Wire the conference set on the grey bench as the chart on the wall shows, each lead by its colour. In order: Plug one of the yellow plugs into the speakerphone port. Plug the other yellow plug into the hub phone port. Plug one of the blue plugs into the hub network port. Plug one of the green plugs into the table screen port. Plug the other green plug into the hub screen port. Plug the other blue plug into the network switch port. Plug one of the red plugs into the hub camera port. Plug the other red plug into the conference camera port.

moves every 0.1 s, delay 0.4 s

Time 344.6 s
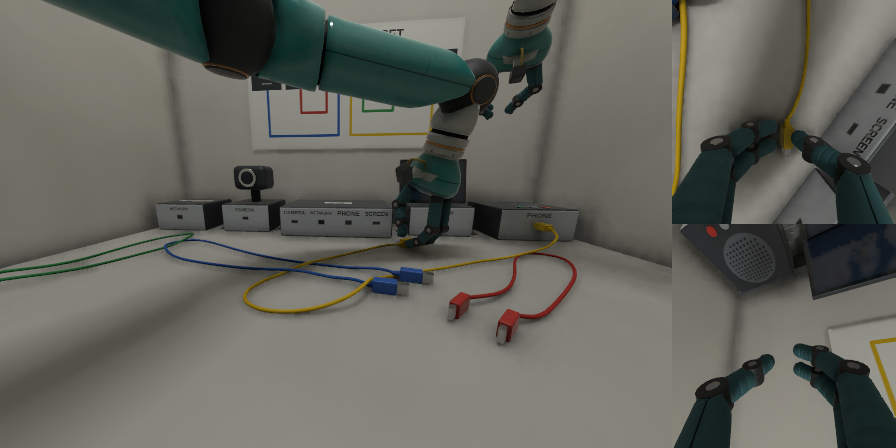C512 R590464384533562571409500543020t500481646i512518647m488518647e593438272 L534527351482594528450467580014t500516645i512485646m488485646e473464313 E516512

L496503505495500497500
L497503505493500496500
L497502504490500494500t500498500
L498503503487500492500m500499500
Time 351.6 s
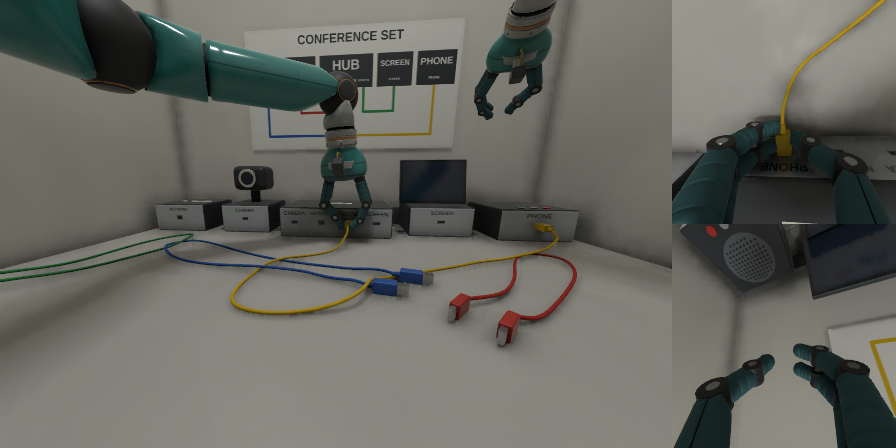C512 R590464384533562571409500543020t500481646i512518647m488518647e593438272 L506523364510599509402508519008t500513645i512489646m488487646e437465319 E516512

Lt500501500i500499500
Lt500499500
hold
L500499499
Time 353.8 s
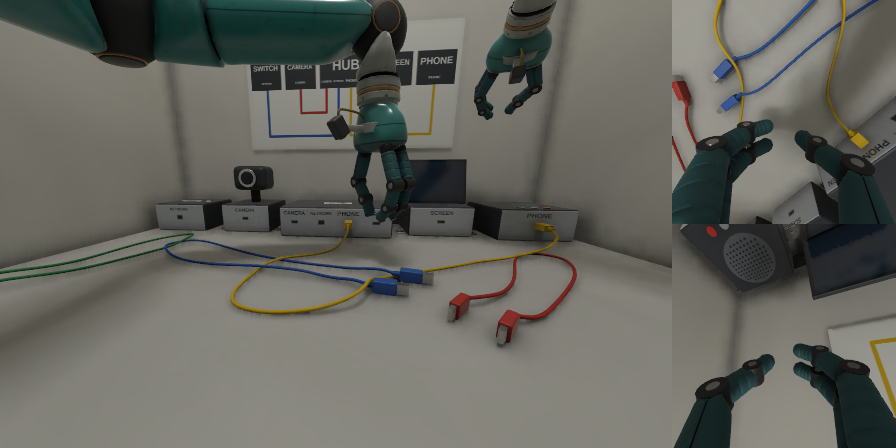C512 R590464384533562571409500543020t500481646i512518647m488518647e593438272 L517512336505600505450498587023t500520645i512480647m488480647e440459319 E516512

L509510478498527502500
L506515485498526502500
L503515493499521501500
L501514497499516501500
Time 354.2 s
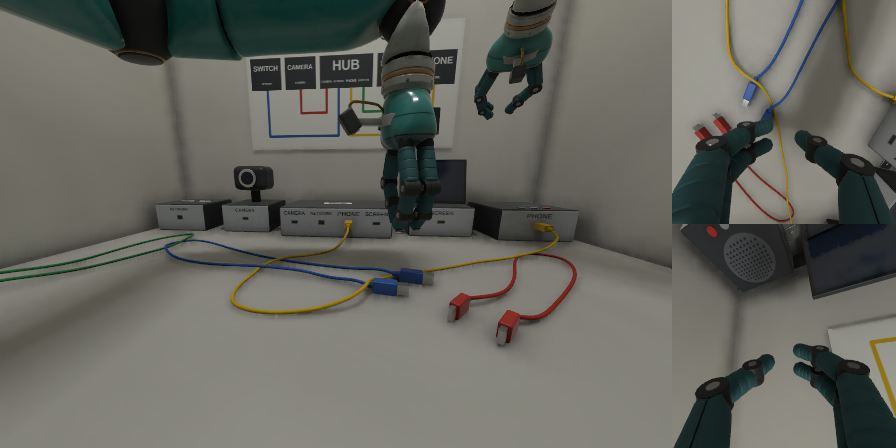C512 R590464384533561571409500543020t500481646i512518647m488518647e593439272 L523513323503600503490498599023t500520645i512480647m488480647e445458318 E516512

L500508500499508501500
L500503500
hold
hold
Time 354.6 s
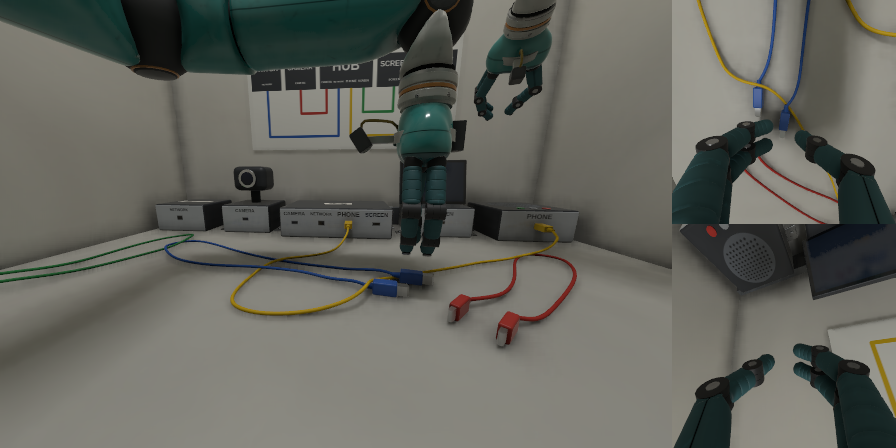C512 R590465384533562571409500543020t500481646i512518647m488518647e593439272 L525519317500600500525500597023t500520645i512480647m488480647e449462319 E516512

L501507501
L502513501500501500500t500496499i500503499m500503499
L502514500500502500500t500498500i500502500m500502500
L501512500t500497499i500503499m500503499
L500511500t500500501i500501500m500501500
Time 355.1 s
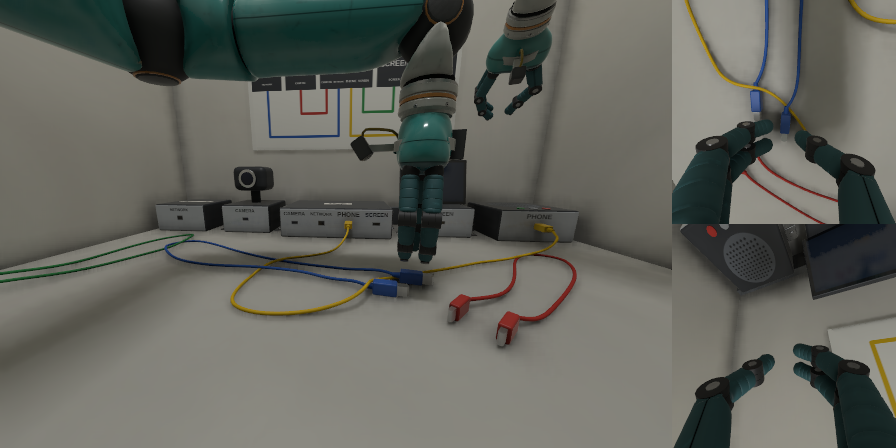C512 R590465384533561571409500543020t500481646i512518647m488518647e593439272 L525521317500600500529501596023t500520645i512480647m488480647e450463319 E516512

L500510500
L500506500
hold
hold
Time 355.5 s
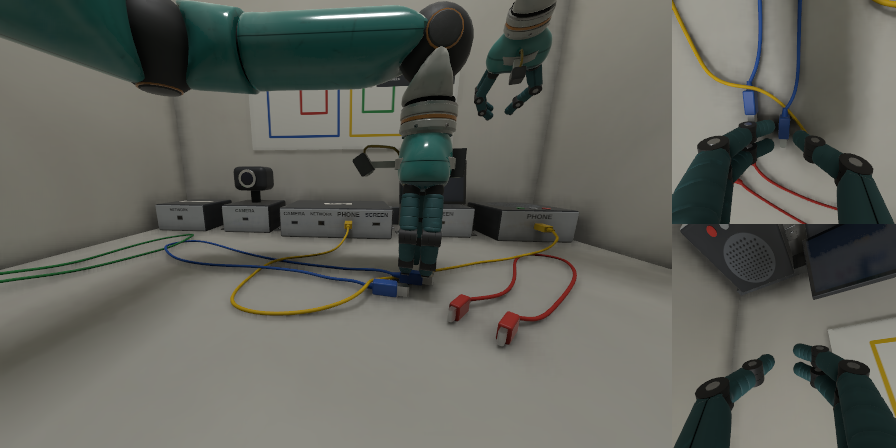C512 R590465384533562571409500543020t500481646i512518647m488518647e593438272 L525526318500600500531501595019t500518645i512482646m488482646e450467319 E516512

Lt500494499i500504500m500504500
hold
Lt500494500
Lt500495500i500504500m500504500
Lt500499499i500501500m500501500
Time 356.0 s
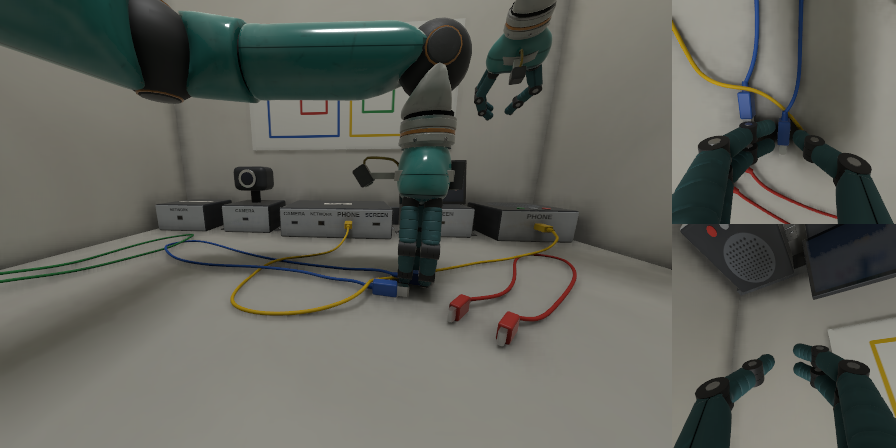C512 R590465384533562571409500543020t500481646i512518647m488518647e593438272 L526529318500600500531500595019t500518646i512483646m488483646e450468319 E516512

Lt500496498i500503499m500503499
L500501500t500492496i500506498m500506498
Lt500491496i500507497m500507497
L500499500t500490496m500507497
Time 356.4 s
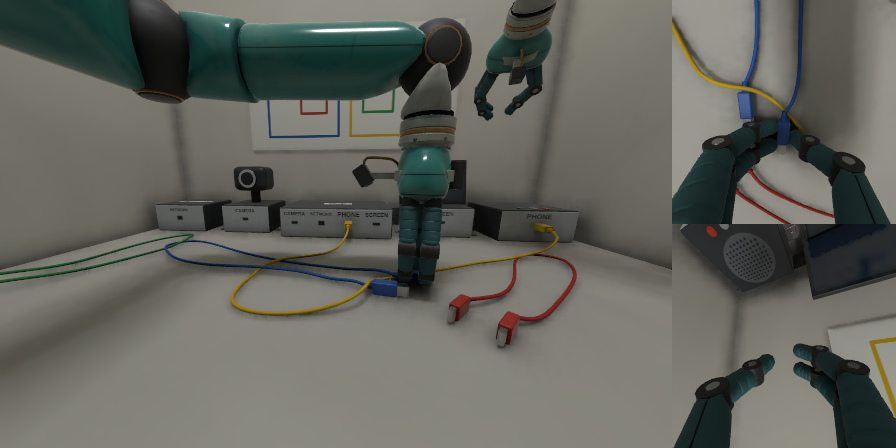C512 R590465384533562571409500543020t500481646i512518647m488518647e593439272 L525529318500600500531500595010t500513646i512486646m488486647e450468319 E516512

L500497500
L500491502500497500500
L500484505500492500500i500507498
L499483516500488500500e499488500
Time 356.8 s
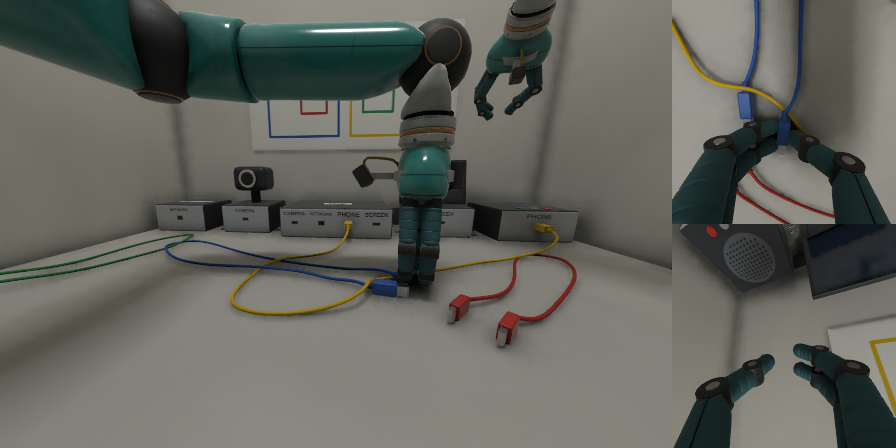C512 R590465384533562571409500543020t500481646i512518647m488518647e593438272 L525529318500600500531500595009t500512645i512487646m488486646e450468319 E516512

L499488531500486500500e500491500
L498496538500486500500e502498500
L498502536501486500500e504501500
L499509527501487500500
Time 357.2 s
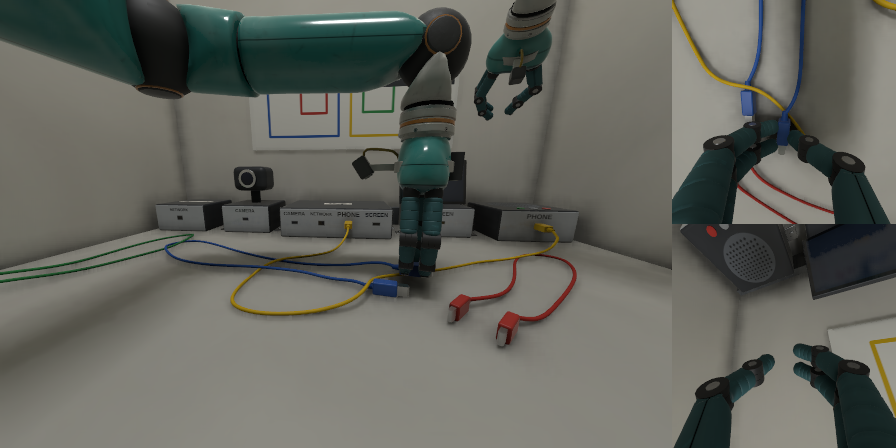C512 R590465384533562571409500543020t500481646i512518647m488518647e593439272 L525525319500600500526500597008t500512645i512487646m488486646e450466319 E516512

L500516514500488500500
L500516506500492500500
L500511502501496500500
L500505500t500496499i500504499m500504499
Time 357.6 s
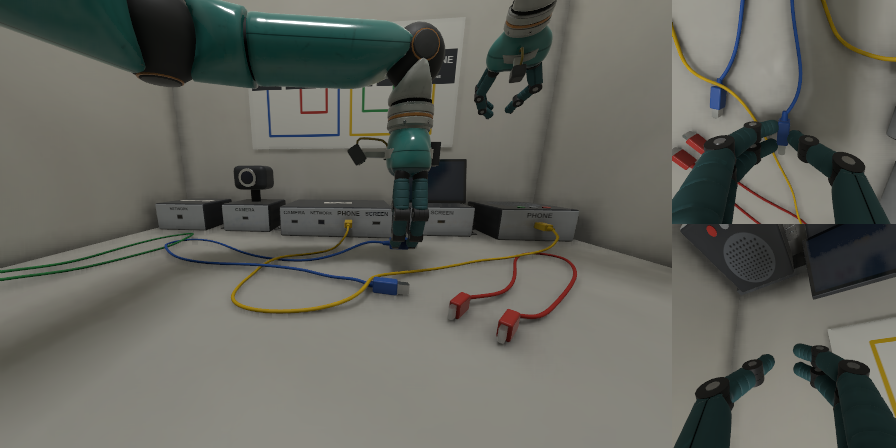C512 R590464384533561571409500543020t500481646i512518647m488518647e593438272 L525522333500600500505500600008t500512645i512487646m488486646e451464319 E516512

Lt500501500i500501500m500501500
Lt500501500i500498500m500498500
Lt500502500i500497500m500497500
Lt500503500i500496500m500496500
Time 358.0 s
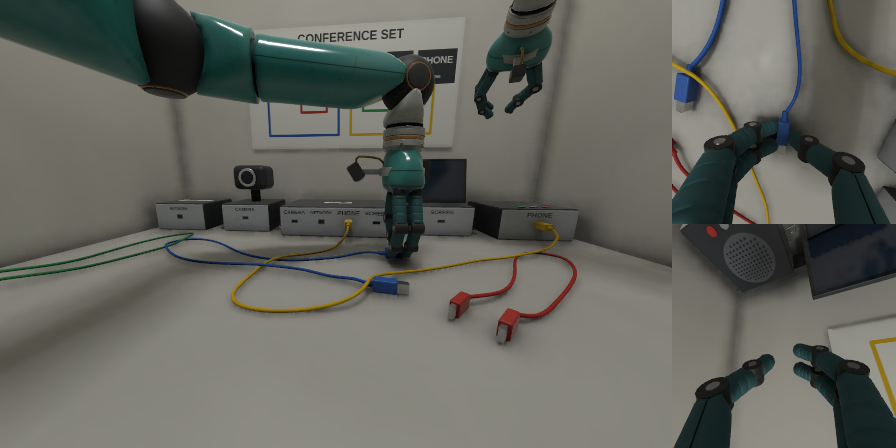C512 R590464384533562571409500543020t500481646i512518647m488518647e593438272 L525528337500600500492500600008t500512645i512487646m488486646e452467319 E516512

Lt500506500i500495500m500495500
Li500497500m500497500
Li500498500
hold
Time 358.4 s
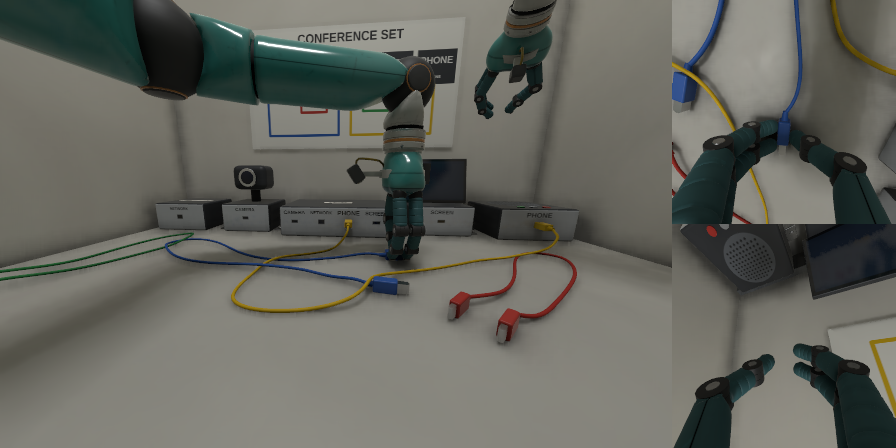C512 R590464384533561571409500543020t500481646i512518647m488518647e593438272 L525528337500600500492500600012t500514646i512485647m488485646e452467319 E516512

Lt500501500
L500497500
L500490500
L500487499503500500500t500499500i500501500m500501500
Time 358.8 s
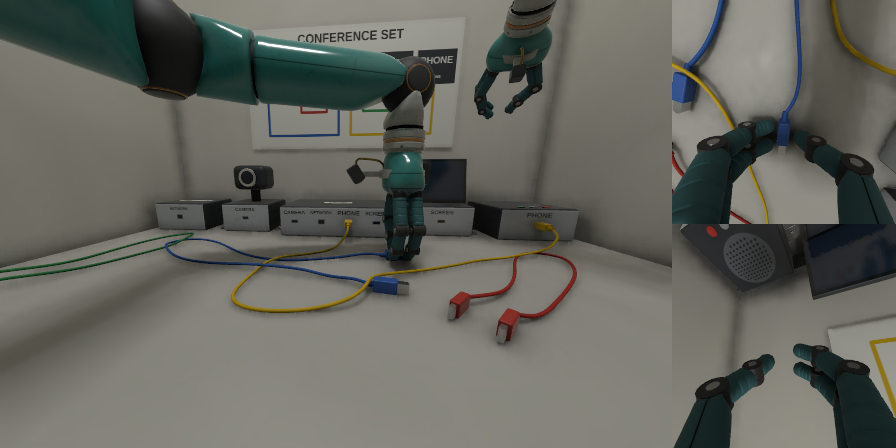C512 R590464384533562571409500543020t500481646i512518647m488518647e593438272 L525528337500600500492500600022t500520646i512481647m488481646e452467319 E516512

L500488498510500500500
L498492495514500501500
L497494492516500501500
L496497491515500501500
L497498493514500501500
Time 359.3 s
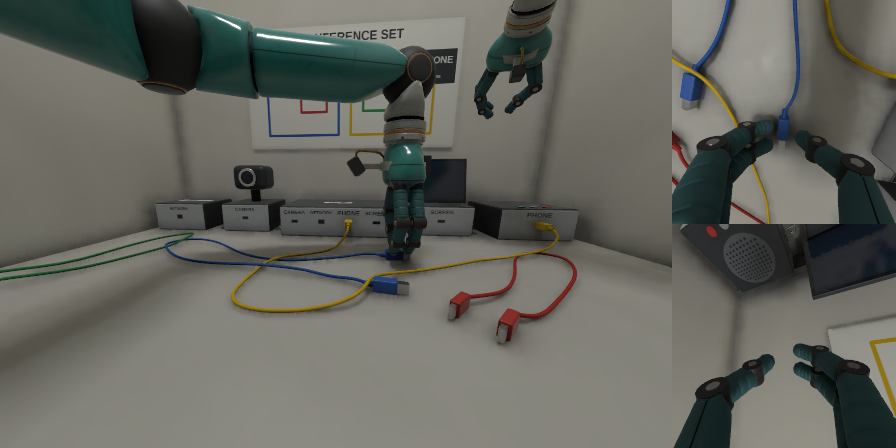C512 R590464384533562571409500543020t500481646i512518647m488518647e593438272 L525525337500600502492498600022t500520646i512481647m488481646e451465319 E516512

L497499495510500501500
L499500497505500501500e502494499
hold
hold
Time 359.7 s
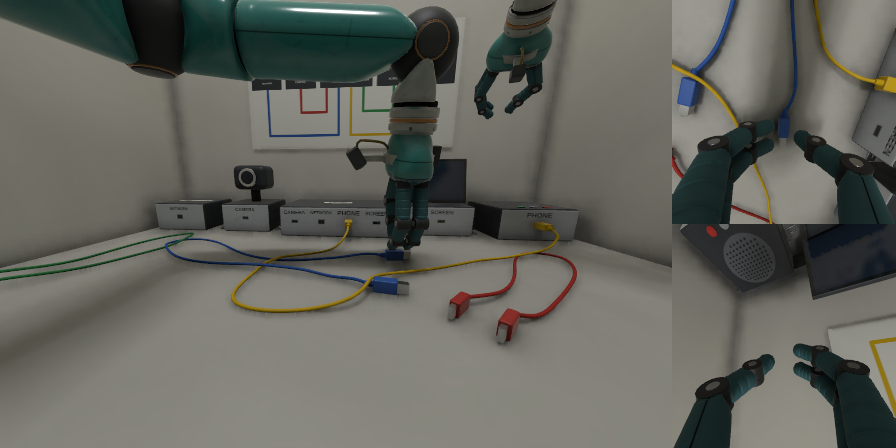C512 R590464384533561571409500542020t500481646i512518647m488518647e593438272 L523522335499597524492476597021t500519646i512482647m488482646e449461319 E516512

hold
L500510501500503500500t500498500i500501500m500501500
L500518502500506500500t500492497i500506498m500505498
L499518502t500498500i500502500m500501500
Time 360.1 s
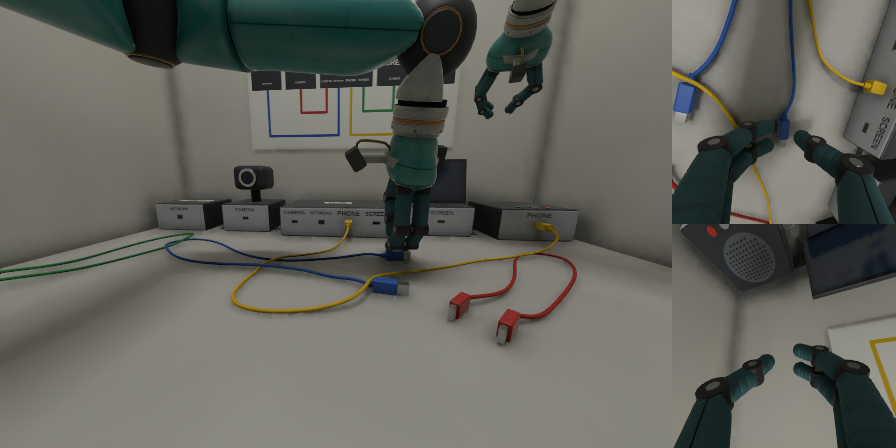C512 R590464384533561571409500543020t500481646i512518647m488518647e593438272 L523522333498594533493466594021t500519646i512482647m488482646e450459318 E516512

L499511502t500492497i500506498m500506498
L500506502t500501501i500500501m500501501
L500505504t500497500i500503500m500502500
L499504506498501500500t500492497i500506498m500505498
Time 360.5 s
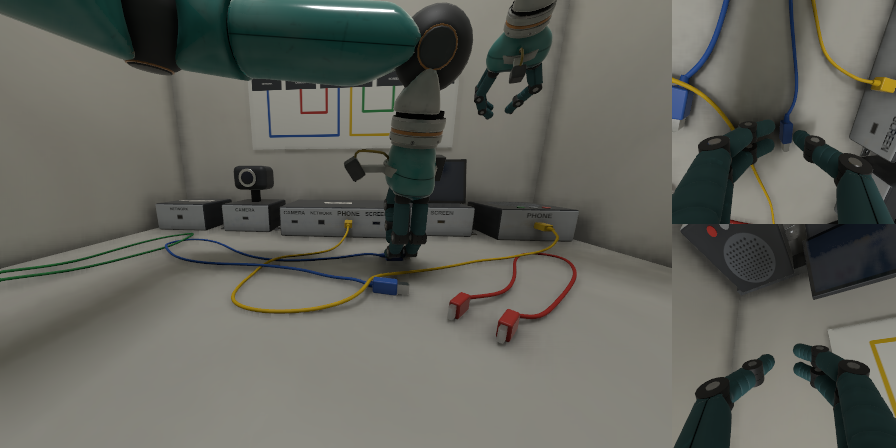C512 R590464384533562571409500543020t500481646i512518647m488518647e593438272 L523526334499594533497467594017t500517645i512483646m488483646e449461319 E516512

L499505507496501500500t500489496i500509496m500509497
L499505507494500500500t500507503i500497501m500498501
L500505506492500500500t500510505i500496502
L499507507488500501500t500511505i500495502m500495502
